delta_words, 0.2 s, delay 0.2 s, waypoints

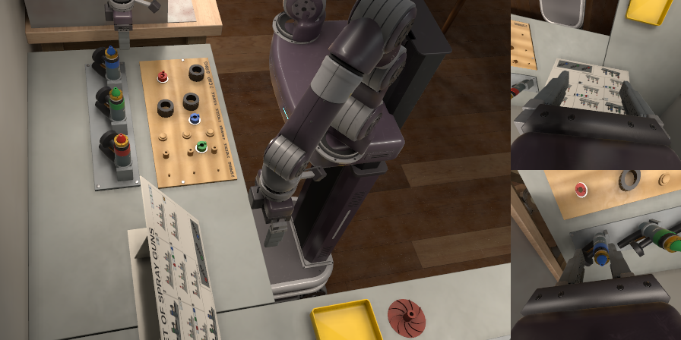R -214 1115 1169, -1 100 0, 18 0 -98, 45. L 165 958 527, 0 100 0, 23 0 -97, 94. Base. Camera 1315, 12 82 56, 99 -15 0

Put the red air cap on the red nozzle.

R right 69 down 52 away 26 cw 3 L right 0 tipaway 0 B500500500
